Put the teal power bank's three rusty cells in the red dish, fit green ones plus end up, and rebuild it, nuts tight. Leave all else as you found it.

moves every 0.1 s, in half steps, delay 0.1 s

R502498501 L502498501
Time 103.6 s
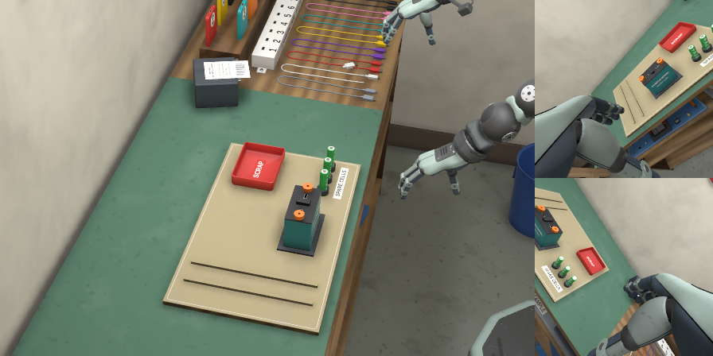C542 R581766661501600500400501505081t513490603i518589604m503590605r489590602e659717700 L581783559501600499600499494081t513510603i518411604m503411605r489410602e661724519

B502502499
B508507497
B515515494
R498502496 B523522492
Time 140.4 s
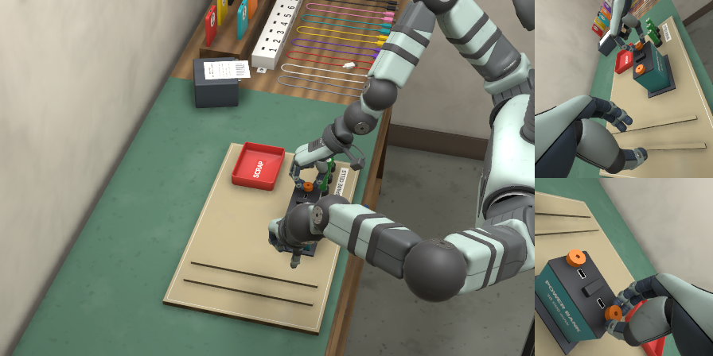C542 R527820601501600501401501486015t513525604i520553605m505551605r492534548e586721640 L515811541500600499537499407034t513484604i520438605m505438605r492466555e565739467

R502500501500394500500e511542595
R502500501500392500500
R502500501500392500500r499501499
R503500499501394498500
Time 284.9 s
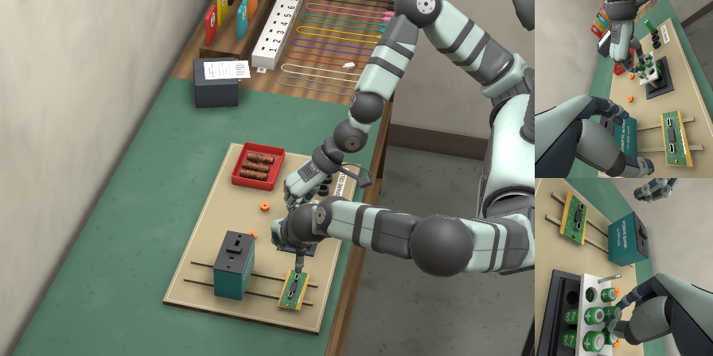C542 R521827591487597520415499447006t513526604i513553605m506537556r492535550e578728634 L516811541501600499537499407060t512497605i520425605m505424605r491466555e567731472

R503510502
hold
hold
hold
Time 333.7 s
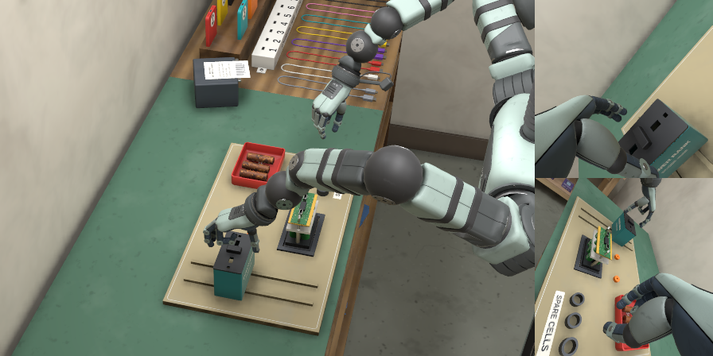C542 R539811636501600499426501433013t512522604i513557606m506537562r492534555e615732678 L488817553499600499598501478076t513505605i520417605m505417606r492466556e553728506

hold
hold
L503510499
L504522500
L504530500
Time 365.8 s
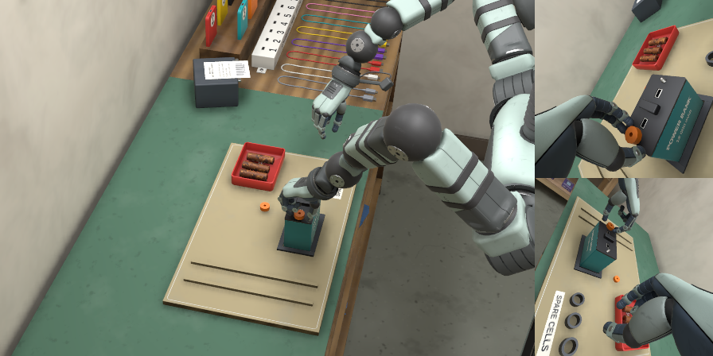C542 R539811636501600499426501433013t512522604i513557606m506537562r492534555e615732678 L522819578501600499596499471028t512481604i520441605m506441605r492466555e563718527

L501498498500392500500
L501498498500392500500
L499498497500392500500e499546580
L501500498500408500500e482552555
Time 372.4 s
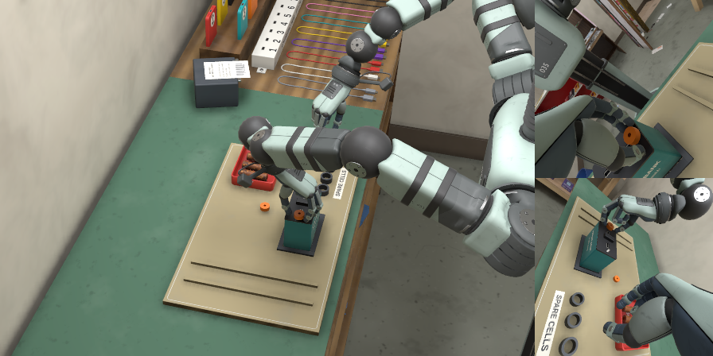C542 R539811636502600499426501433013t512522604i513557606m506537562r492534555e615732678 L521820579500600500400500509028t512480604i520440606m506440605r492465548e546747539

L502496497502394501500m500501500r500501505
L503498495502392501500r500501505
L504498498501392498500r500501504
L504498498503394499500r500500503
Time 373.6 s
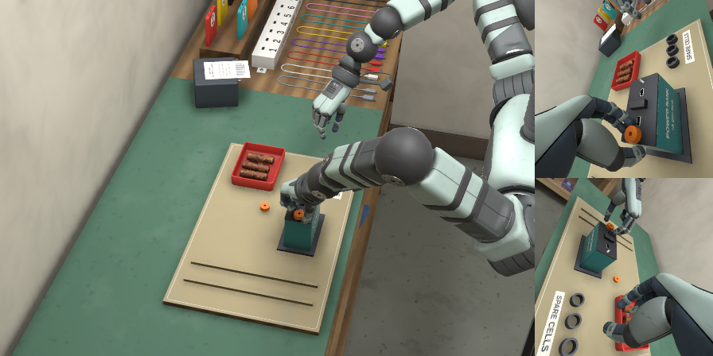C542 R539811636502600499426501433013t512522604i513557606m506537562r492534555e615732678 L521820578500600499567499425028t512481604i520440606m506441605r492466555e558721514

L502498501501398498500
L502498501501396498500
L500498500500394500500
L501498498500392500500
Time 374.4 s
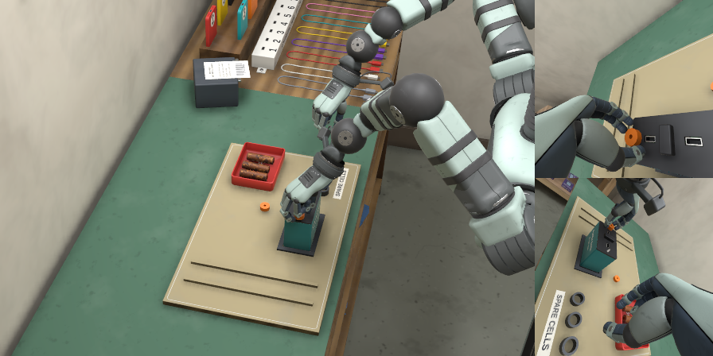C542 R539811636502600499426501433013t512522604i513557606m506537562r492534555e615732678 L521819579500600500577500564028t512481604i520440606m506441605r492466555e565727552

L502498497500476500500
L502498497
hold
hold
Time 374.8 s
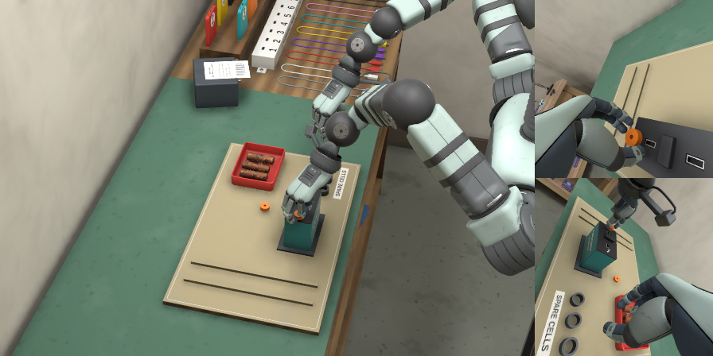C542 R539811636501600499426501433013t512522604i513557606m506537562r492534555e615732678 L521819579500600500573500568028t512481604i520440606m506441605r492466555e564729553

Lt500497500i500505499m500503500
Lt500495500i500507499m500504500
Li500506500m500504500
Lt500496500i500504500m500505500
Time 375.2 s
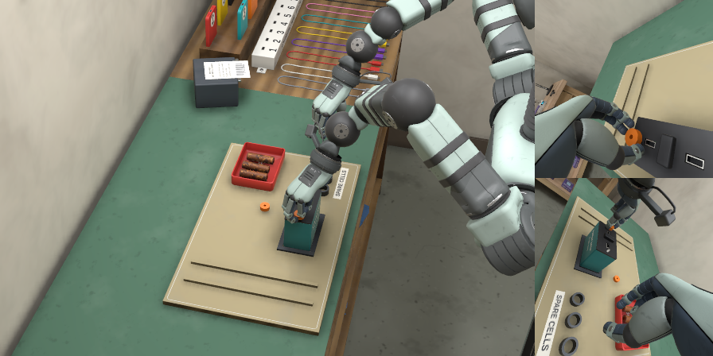C542 R539811636501600499425501433013t512522604i513557606m506537562r492534555e615732678 L521819579500600500573500568020t512477604i520446605m506444605r492466555e564729553

Lt501500500i500499500m499500500
Lt501495499i499501499m500501499r500500499
Lt501490497i499504498m500503498r500500497
Lt501488496i499505498m500505498
L502500497500510500500t501489497
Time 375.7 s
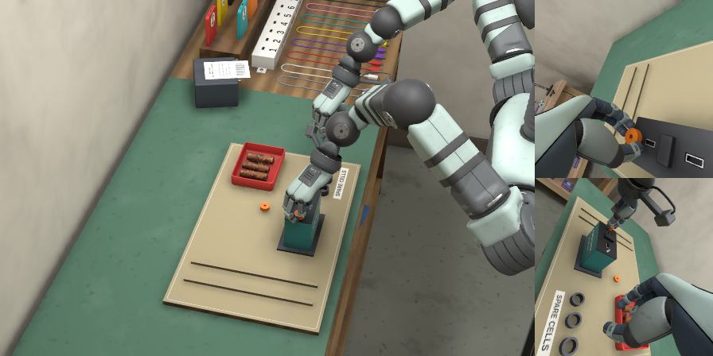C542 R539811636501600499426501433013t512522604i513557606m506537562r492534555e615732678 L521819579500600500574500568016t512475604i520447604m505446604r492466553e564729553

L500500496500532500500i499505499r500500498
L500500496502560501500r500500498
L500500496501586503500r500500498
L500500496501602503500t500489497r500500498
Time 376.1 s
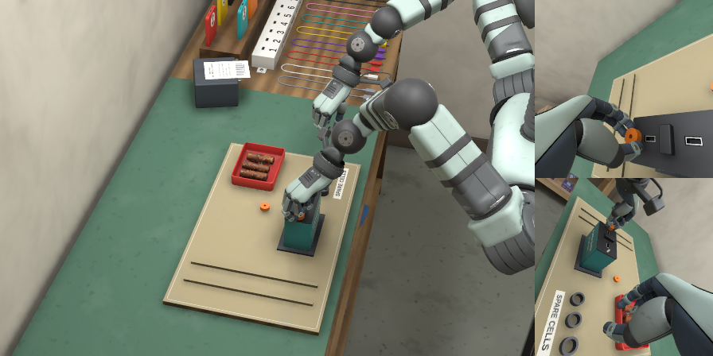C542 R539811636501600499426501433013t512522604i513557606m506537562r492534555e615732678 L521820579500600500597500523015t514475604i520447605m505447604r492466550e564724545

L500500496500608500500
L500500496500608500500r500500498e464494380
L500502496500606500500e477498391
L499502494502604501500e490500415
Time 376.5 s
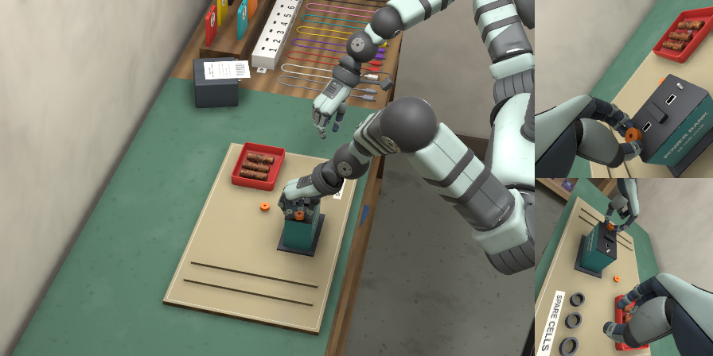C542 R539811636501600499426501433013t512522604i513557606m506537562r492534555e615732678 L521820579501600500589499455015t514475604i520447605m505447604r492466549e559720522

L499500497501604503500t499490497r500499499
L499500497499606502500
L498500496500608500500
L498500496502610501500
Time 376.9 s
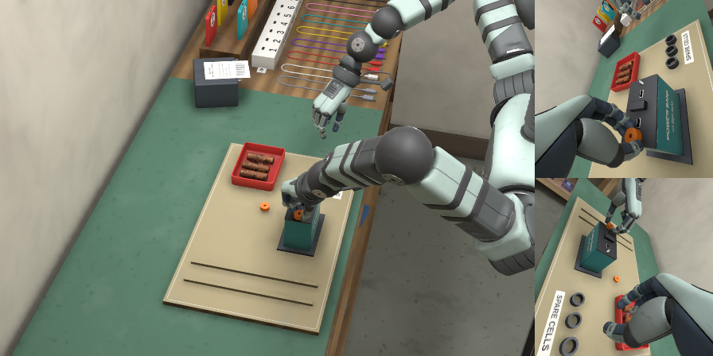C542 R539811636501600499425501433013t512522604i513557606m506537562r492534555e615732678 L521820579500600499532499405015t514474604i520446605m505447604r492465548e555725509

L499500497502610501500t498490497i500506498r500499499
L498500499499610502500
L498502499499610502500
L500502500499610502500
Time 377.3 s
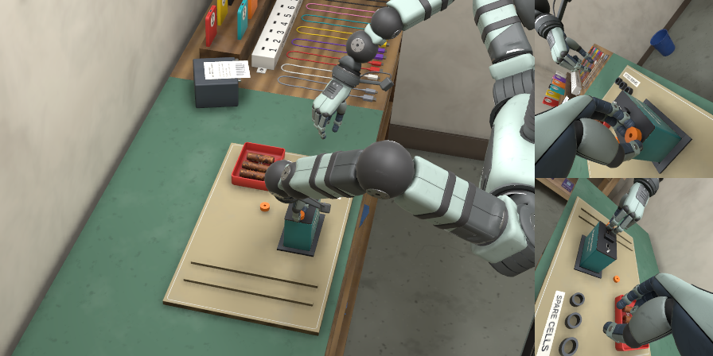C542 R539811636501600499426501433013t512522604i513557606m506537562r492534555e615732678 L521820579500600501453500412015t513474604i521446605m505447604r492464547e549733515

L501500498499610502500
L501500498497610501500
L501502498497610501500
L501502498499608502500
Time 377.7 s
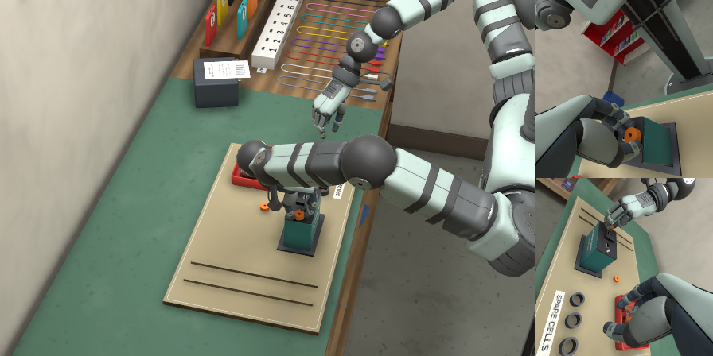C542 R539811636501600499425501433013t512522604i513557606m506537562r492534555e615732678 L521820579500600501403500474015t512474604i521446605m505446604r492464547e545743532

L501500498499608502500
L501502498499610502500
L503502499499610502500e528524579
L503500499499602502500
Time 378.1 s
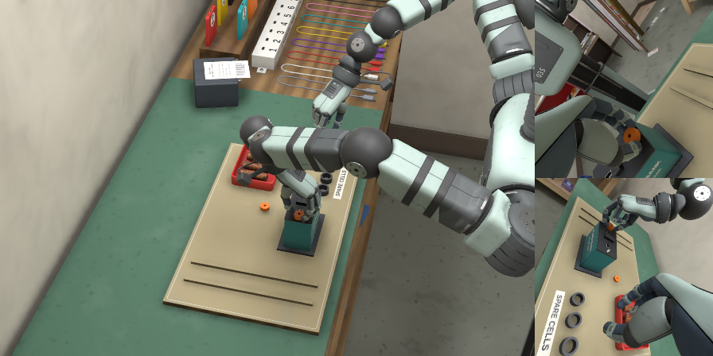C542 R539811636501600499426501433013t512522604i513557606m506537562r492534555e615732678 L521820579500600501415500552015t512474604i521447605m505446604r492464547e549749548

L504500498499582502500t501492498m500506499
L504500498499558502500
L502500497499530502500
hold
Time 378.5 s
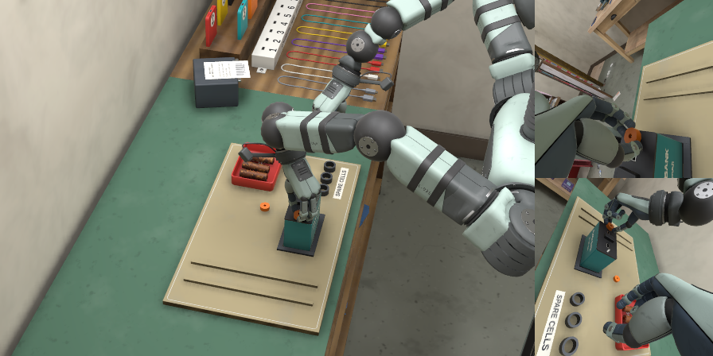C542 R539811636501600499426501433013t512522604i513557606m506537562r492534555e615732678 L521820579500600500446500584015t513474604i521447604m505447605r492464547e555749556

L502500497500500500500
hold
Lt500493498i499503499m500503498
L502500497500498500500t500498500i500501500m500501500
L502500497500496500500t500501500i500499500m500499500
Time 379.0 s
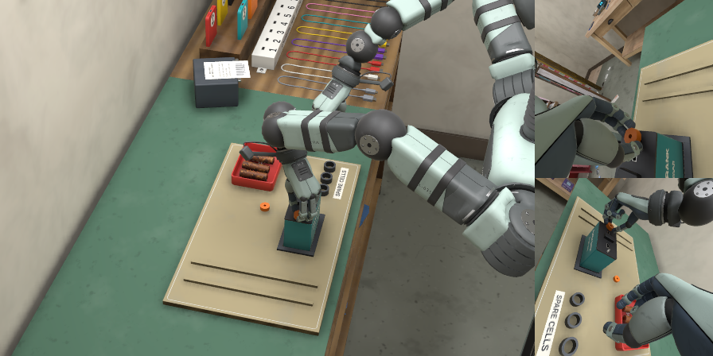C542 R539811636501600499426501433013t512522604i513557606m506537562r492534555e615732678 L521820579500600500446500584015t513475604i520447604m505447605r492464547e554749556

L501500498500492500500
L501500498500484500500t500501500i500499500m500499500
L502500497500468500500t500501500i500499500m500499500
L500500496502446501500t500504500i500496500m500496500
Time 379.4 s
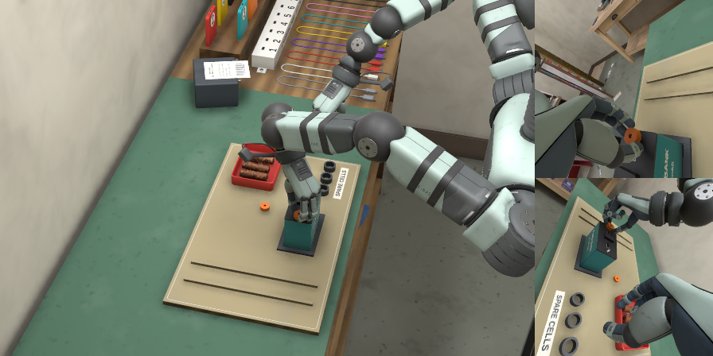C542 R539811636501600499426501433013t512522604i513557606m506537562r492534555e615732678 L521820579500600500435500576019t512477604i521445605m505445605r492464547e553749554

L500500496502418501500t500503500m500496500
L502498497500400500500i500498500m500498500
L502498497501394498500t500501500m500499500r500501503
L502496497503394499500t500501500i500499500r500501504
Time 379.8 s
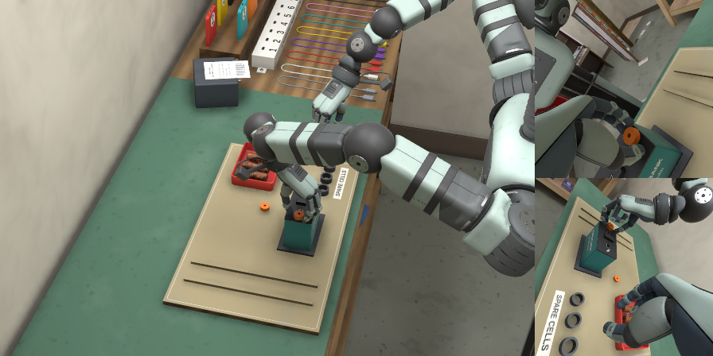C542 R539811636501600499426501433013t512522604i513557606m506537562r492534555e615732678 L521820579500600500404500527025t512479604i521442605m505441605r492464547e547747541

L502496497500394500500m500499500r500501504
L504498498500392500500t500501500r500501505
L504498498503392499500r500501504
L502498497503394499500i499499500r500501504
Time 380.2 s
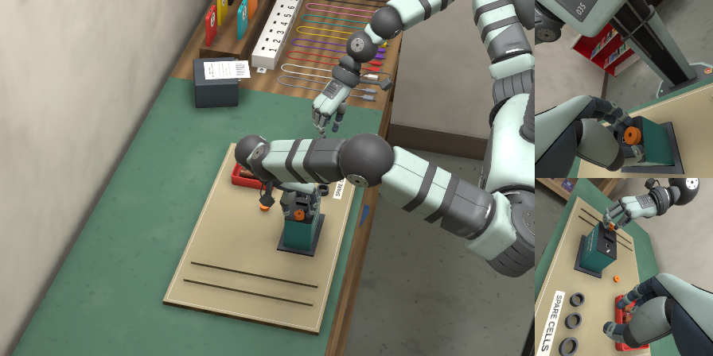C542 R539811636501600499426501433013t512522604i513557606m506537562r492534555e615732678 L521820579500600499414500449027t512480604i521441605m505440605r492466553e546738524

L502498497501394498500e516462422
L502498497500392500500
L502498497500392500500
L501498498502394501500
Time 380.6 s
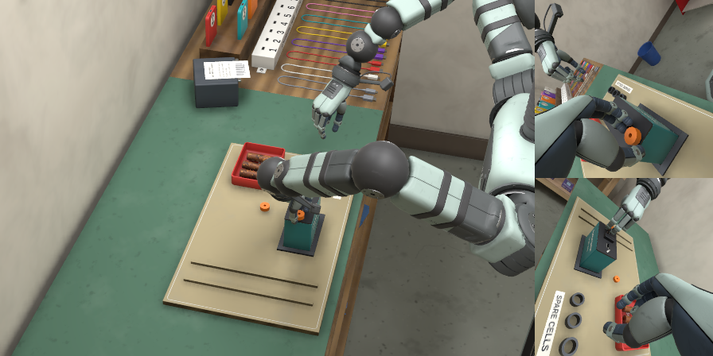C542 R539811636502600499426501433013t512522604i513557606m506537562r492534555e615732678 L521820579500600499477499403027t512480604i520440605m505440605r492467555e551729510

L500500500502394501500
L502500501500394500500
L503498499501394498500
L503496499503396499500
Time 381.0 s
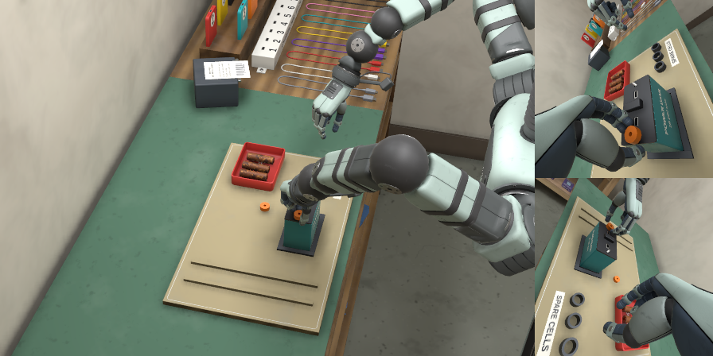C542 R539811636502600499426501433013t512522604i513557606m506537562r492534555e615732678 L521820578501600499553499415027t512480604i520440605m505440605r492467556e557722512

L502498501500398500500
L502500501500398500500
L502500501500394500500
L502498501500392500500
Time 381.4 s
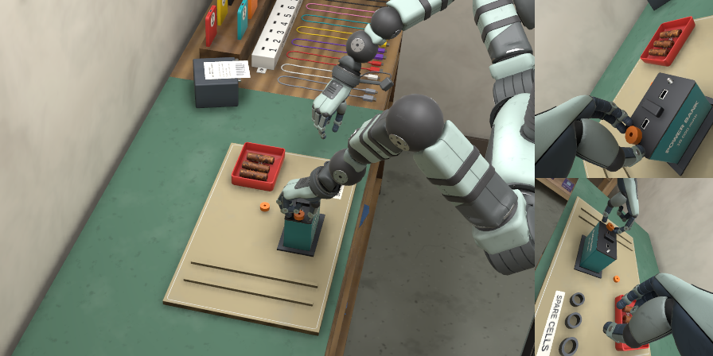C542 R539811636501600499426501433013t512522604i513557606m506537562r492534555e615732678 L521820578500600500597500475027t512480604i520440605m505440605r492467556e565718535

L501498498500392500500e517534593
L501498498500394500500e491552570
L501500498500412500500
L500500496500436500500e486544536
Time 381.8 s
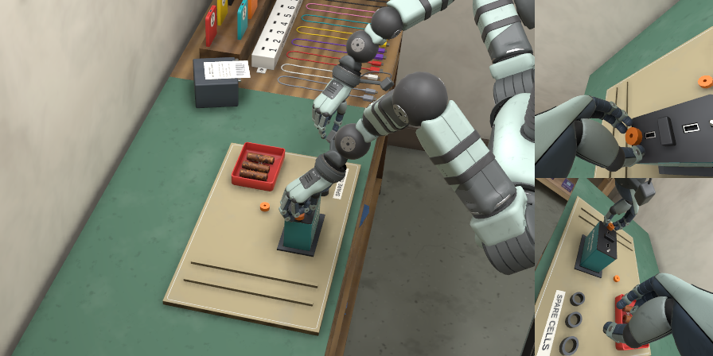C542 R539811636501600499426501433013t512522604i513557606m506537562r492534555e615732678 L521819579500600500583500556027t512480604i520440605m505440605r492467556e566726551

L500500496500464500500
hold
L502498497
hold
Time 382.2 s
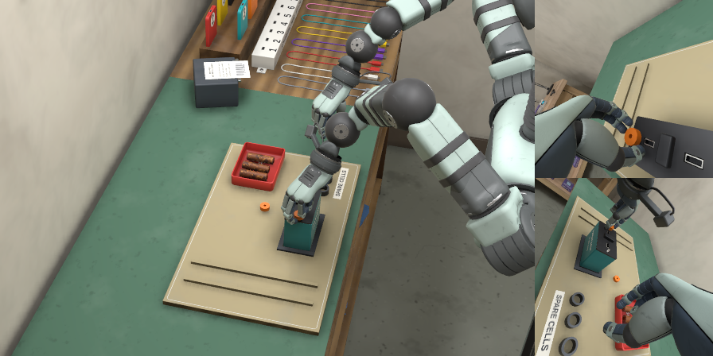C542 R539811636501600499426501433013t512522604i513557606m506537562r492534555e615732678 L521820579500600500573500568027t512480604i520440605m505440605r492467556e565730553

hold
hold
Lt500497500i500502500m500503500
Lt500496500i500505500m500505500
Lt500496500i500503500
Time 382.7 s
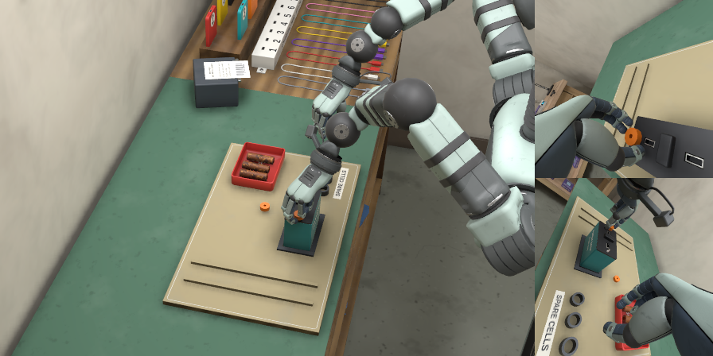C542 R539811636501600499425501433013t512522604i513557606m506537562r492534555e615732678 L521820579500600500573500568023t512478604i520442605m505443605r492467556e565730553

Lt500496500i500503500m500505500
L502498497i500503500m500504500
Lt500501500
Li500503501m500499500
Lt501496499i500499500m500502499
Lt501490498i500502499m500504498r500499498
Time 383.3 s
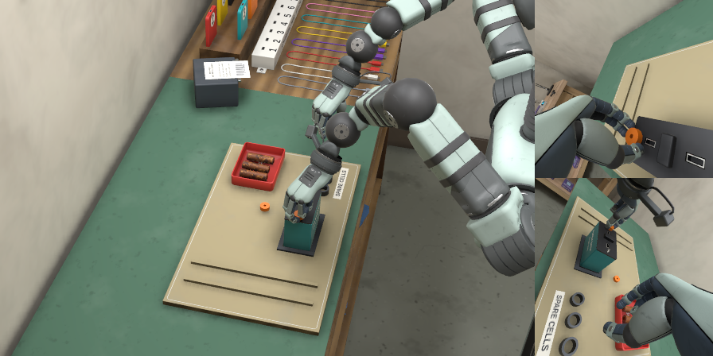C542 R539811636501600499426501433013t512522604i513557606m506537562r492534555e615732678 L522819579500600500573500568017t512475604i520446605m505447605r492466554e565729553

Lm500505498r500500497
L501500498502512501500t501493498
L501500498502534501500t501493498i499503499r500500498
L500500496500562500500r500500498
L500500496500590500500t500492498i499504499r500500498
